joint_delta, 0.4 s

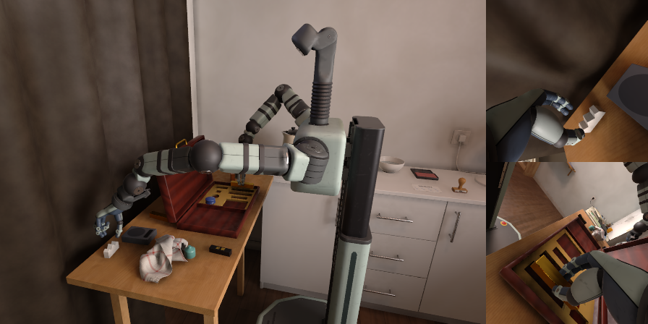R joints 134 50 16 120 12 -24 -116, 379 -208 55, 1 -1 -100, 1 100 -1, 17, tips 13 23 104, 20 53 105, 5 53 105, -8 37 47. L joints 103 31 52 57 44 4 -55, 679 349 73, -3 19 -98, -99 -10 1, 36, tips 12 -15 104, 20 -64 105, 5 -64 105, -8 -34 56. Torso joints 719. Base. Camera 51 1067 637, 23 -91 -34, -97 -25 1

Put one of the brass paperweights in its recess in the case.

R471494502490486505489485t502520493i498489496m499492497r500500500 L501501500502500501500500t500500500i500500500m500500500r500501499 B500500500
